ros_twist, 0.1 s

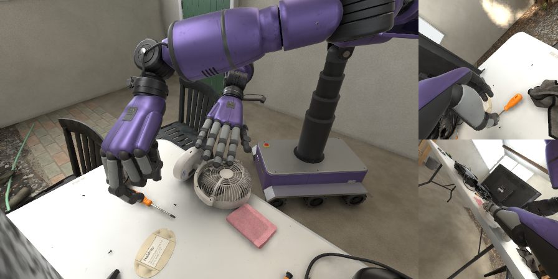R 659 529 -12, 22 34 -91, 16 91 38, 52, tips 97 182 130, 47 251 170, 8 268 178, -31 253 170, -70 215 149. L 908 773 105, -17 15 -98, -53 -85 -4, 57, tips 27 -37 218, 41 -120 219, 11 -120 220, -18 -71 116, -37 -69 104. Camera 729 1209 566, -1 -81 -58, -100 3 -2

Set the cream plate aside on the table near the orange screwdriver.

right_twist: {linear: {x: -0.004, y: 0.002, z: -0.005}, angular: {x: 0.00, y: 0.04, z: 0.00}}
right_gripper: {position: 0.037}
right_thumb: {thumb_x: 0.000, thumb_y: 0.000, thumb_z: 0.000}
right_index: {index_x: 0.000, index_y: 0.000, index_z: 0.000}
right_middle: {middle_x: 0.000, middle_y: 0.000, middle_z: 0.000}
right_ring: {ring_x: 0.000, ring_y: 0.000, ring_z: 0.000}
right_little: {little_x: 0.000, little_y: 0.000, little_z: 0.000}
left_twist: {linear: {x: -0.007, y: -0.196, z: 0.000}, angular: {x: 0.33, y: 0.52, z: -0.13}}
left_gripper: {position: 0.048}
left_thumb: {thumb_x: 0.000, thumb_y: 0.025, thumb_z: 0.000}
left_index: {index_x: 0.000, index_y: 0.000, index_z: 0.000}
left_middle: {middle_x: 0.000, middle_y: 0.021, middle_z: 0.000}
left_ring: {ring_x: 0.000, ring_y: 0.000, ring_z: 0.000}
left_little: {little_x: 0.000, little_y: 0.000, little_z: 0.000}
